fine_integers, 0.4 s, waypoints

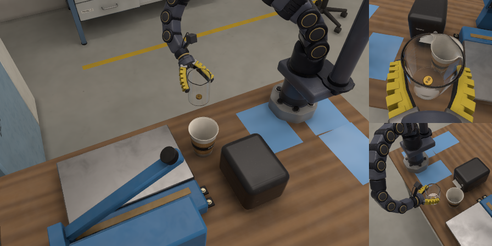R 338 -74 933, -10 90 -42, 99 10 0, 62. Camera 641 561 1597, -24 -59 -77, -92 40 -2
33754,-7439,93308,-14282,-15802,-9082,6194

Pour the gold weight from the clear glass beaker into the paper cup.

33849,-7263,92995,-15025,-16295,-8105,4307
